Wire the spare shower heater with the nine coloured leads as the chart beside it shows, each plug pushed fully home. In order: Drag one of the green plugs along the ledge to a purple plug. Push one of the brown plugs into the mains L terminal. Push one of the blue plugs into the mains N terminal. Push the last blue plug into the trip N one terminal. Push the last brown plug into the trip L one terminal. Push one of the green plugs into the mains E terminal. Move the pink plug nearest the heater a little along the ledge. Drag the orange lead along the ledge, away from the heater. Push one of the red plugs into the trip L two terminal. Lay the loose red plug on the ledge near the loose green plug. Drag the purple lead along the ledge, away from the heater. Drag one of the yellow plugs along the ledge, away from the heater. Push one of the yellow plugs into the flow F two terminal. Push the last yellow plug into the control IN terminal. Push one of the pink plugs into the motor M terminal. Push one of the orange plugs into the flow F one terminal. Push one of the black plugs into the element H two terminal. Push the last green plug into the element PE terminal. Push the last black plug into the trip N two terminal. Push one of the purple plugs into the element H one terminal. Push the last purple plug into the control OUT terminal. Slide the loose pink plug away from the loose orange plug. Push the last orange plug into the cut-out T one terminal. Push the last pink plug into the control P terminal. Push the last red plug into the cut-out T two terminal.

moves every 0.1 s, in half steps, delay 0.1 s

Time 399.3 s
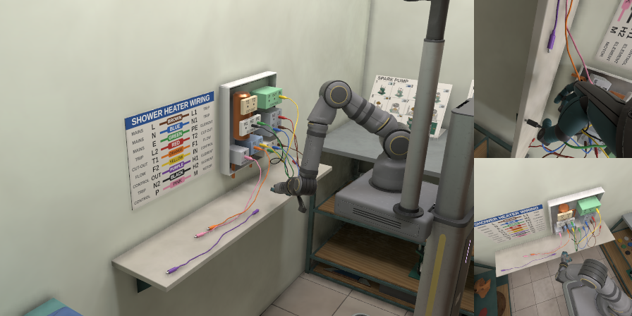C522 R549694654531553579407501536022t514515590i513564591m505537562e581593627

R505506521503500499500t500505499i501495499m500500499
R507512535t500501500i500499500m501500500
R510516543504500497500t501505499i501494499m500500498
R511516550503500495500t500500501i500500501m500500501
R515516552503500495500t500502500i500496500m500500499
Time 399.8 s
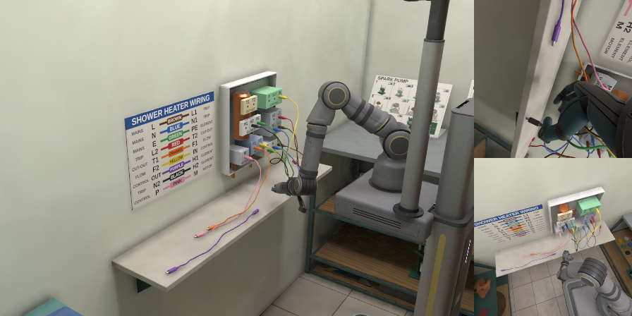C522 R550696660532551580407501536016t514519590i514559591m505537561e580594629

R514518554503500495500t500498501i500502501m500500501
R515518552504500496500i500502500
R511516546
R510512538
R507508526501500498500
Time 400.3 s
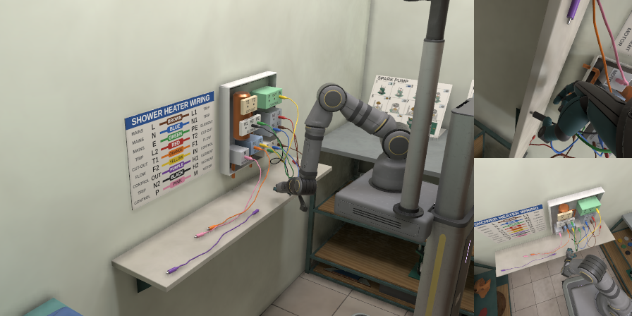C522 R553699670533548581407503536019t514518591i514561591m505537562e579597632

hold
hold
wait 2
R504502511498500499500t500504500i500496500
R507504517496500500500t500504499i500497499
R510506525t500502500i500498500
